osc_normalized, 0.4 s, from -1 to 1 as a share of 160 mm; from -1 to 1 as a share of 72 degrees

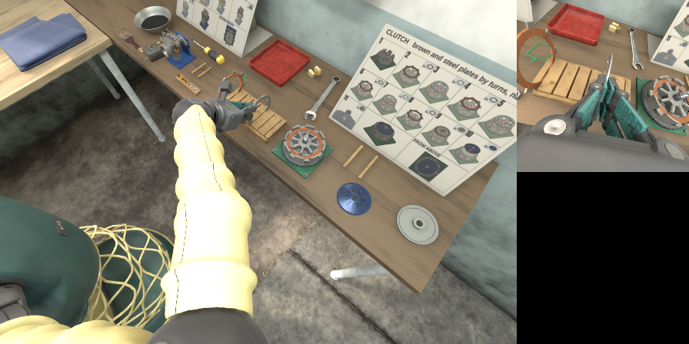R 798 -80 99, 77 8 -63, 9 -100 -2, 1. Base. Camera 507 -465 691, 27 33 -91, 74 -67 -2

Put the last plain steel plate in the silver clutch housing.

[0.004, 0.003, 0.023, 0.000, 0.000, 0.000, 1.00, 0.000, 0.000, 0.000]
